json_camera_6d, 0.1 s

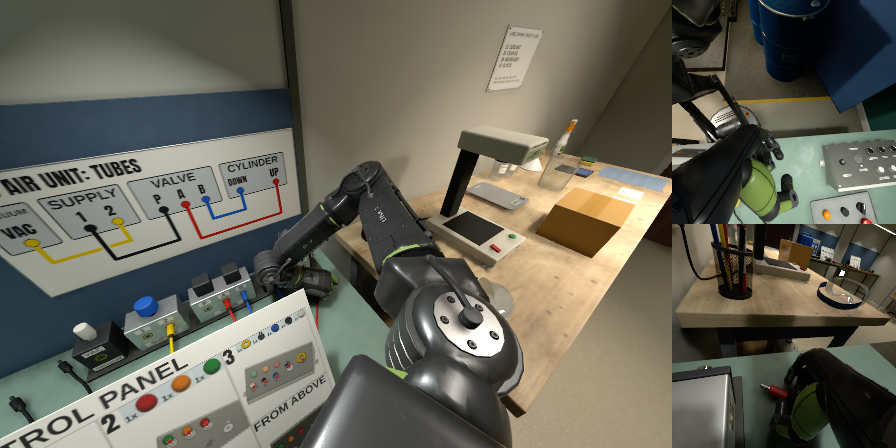R -48 191 697, 2 52 86, 100 1 -3, 12, tips 18 28 106, 17 66 108, 6 43 74, -10 41 66, -21 40 59. L -480 255 30, -69 59 42, -60 -79 12, 12, tips 18 -28 106, 17 -66 108, 7 -44 74, -10 -40 66, -21 -39 60. Base. Head -56 36. Camera 576, 0 -80 -59
{"right": {"position": [-0.048, 0.191, 0.697], "rotation": [0.027, -0.856, 0.516, 0.999, 0.012, -0.033], "gripper": 0.012, "thumb": [0.018, 0.028, 0.106], "index": [0.017, 0.066, 0.108], "middle": [0.006, 0.043, 0.074], "ring": [-0.010, 0.041, 0.066], "little": [-0.021, 0.040, 0.059]}, "left": {"position": [-0.480, 0.255, 0.030], "rotation": [-0.406, 0.170, -0.898, -0.603, -0.788, 0.123], "gripper": 0.012, "thumb": [0.018, -0.028, 0.106], "index": [0.017, -0.066, 0.108], "middle": [0.007, -0.044, 0.074], "ring": [-0.010, -0.040, 0.066], "little": [-0.021, -0.039, 0.060]}, "base": [0.000, 0.000, 0.000], "head": [-0.982, 0.634]}

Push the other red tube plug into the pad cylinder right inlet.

{"right": {"position": [-0.048, 0.199, 0.703], "rotation": [0.030, -0.856, 0.517, 0.999, 0.014, -0.035], "gripper": 0.012, "thumb": [0.018, 0.028, 0.106], "index": [0.017, 0.066, 0.108], "middle": [0.006, 0.043, 0.074], "ring": [-0.010, 0.041, 0.066], "little": [-0.021, 0.040, 0.059]}, "left": {"position": [-0.480, 0.255, 0.030], "rotation": [-0.406, 0.171, -0.898, -0.603, -0.788, 0.123], "gripper": 0.012, "thumb": [0.018, -0.028, 0.106], "index": [0.017, -0.067, 0.107], "middle": [0.007, -0.044, 0.073], "ring": [-0.010, -0.041, 0.065], "little": [-0.021, -0.039, 0.060]}, "base": [0.000, 0.000, 0.000], "head": [-0.980, 0.634]}
